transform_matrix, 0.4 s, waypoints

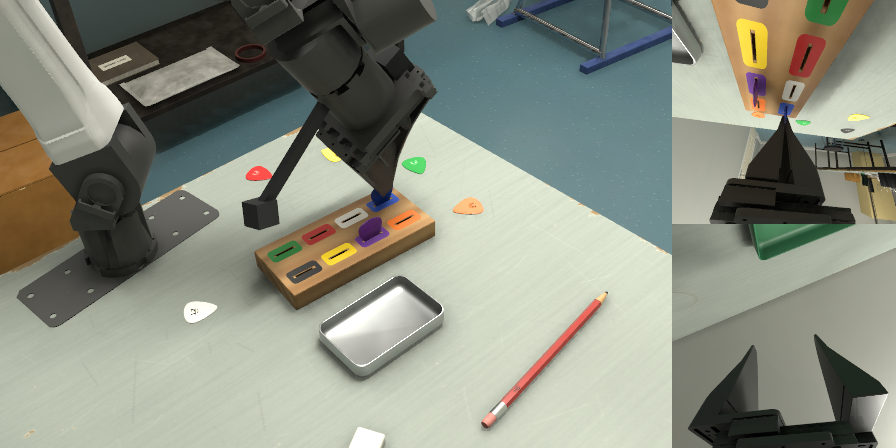R 349 -294 113, 94 11 -33, -4 98 21, 75. L 228 494 41, 12 53 -84, -97 24 1, 0. Camera 613 72 490, -55 52 -65, 73 68 -8
right matrix: -0.342 -0.039 0.939 0.349 0.186 0.977 0.109 -0.294 -0.921 0.212 -0.326 0.113; gripper: 0.075
left matrix: -0.204 -0.971 0.124 0.228 -0.813 0.239 0.531 0.494 -0.545 0.007 -0.838 0.041; gripper: 0.000

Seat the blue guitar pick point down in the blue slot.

left matrix: -0.201 -0.971 0.131 0.228 -0.812 0.240 0.532 0.494 -0.548 0.001 -0.837 0.039; gripper: 0.022
